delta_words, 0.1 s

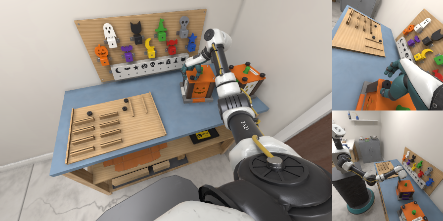R 140 460 611, 1 100 0, -97 1 22, 39, tips 13 17 124, 24 71 125, 6 71 125, -10 40 66, -21 38 54. Base. Head -29 49. Camera 641, 1 78 63, 100 -1 0

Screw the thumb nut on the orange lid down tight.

R left 16 near 5 tipaway 0 close 13t502505500i500500500m500500500r500500500l500500500 B500500500 E500499
